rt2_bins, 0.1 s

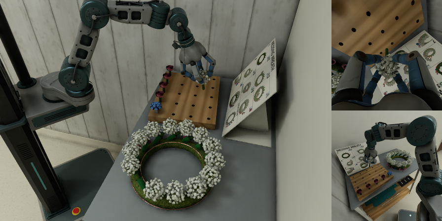R 583 -373 181, 33 -19 -92, 73 -58 38, 44, tips 0 -30 156, 32 0 157, 0 34 157, -31 0 156. Base. Camera -19 -1117 796, 38 66 -65, 86 -51 -2

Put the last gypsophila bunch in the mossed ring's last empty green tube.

0 119 124 129 133 125 115 207 128 128 128 128 128 128 128 128 128 128 128 128 128 128 128
